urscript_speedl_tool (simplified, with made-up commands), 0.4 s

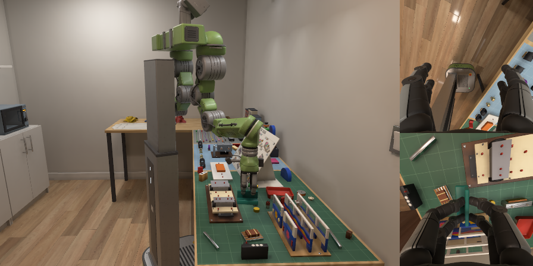R 187 464 948, 0 100 0, 9 0 100, 1, tips 18 -7 145, 18 10 146, -18 9 146, -18 -8 145. L -260 401 1938, 0 100 0, 91 0 41, 126, tips 18 74 147, 18 -74 147, -18 -74 147, -18 74 147. Base. Camera 1407, 0 24 97, 100 0 0

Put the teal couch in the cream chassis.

right: speedl(in_tool([-0.003, -0.006, 0.004, -0.01, 0.00, 0.00]), a=5)
right: rq_move(255)
right: set_thumb([0.000, 0.000, 0.000])
right: set_index([0.000, 0.000, 0.000])
right: set_middle([0.000, 0.000, 0.000])
right: set_ring([0.000, 0.000, 0.000])
left: speedl(in_tool([-0.008, 0.000, -0.004, 0.00, 0.01, 0.00]), a=5)
left: rq_move(0)
left: set_thumb([0.000, 0.000, 0.000])
left: set_index([0.000, 0.000, 0.000])
left: set_middle([0.000, 0.000, 0.000])
left: set_ring([0.000, 0.000, 0.000])
set_base([0.001, 0.033, 0.000])
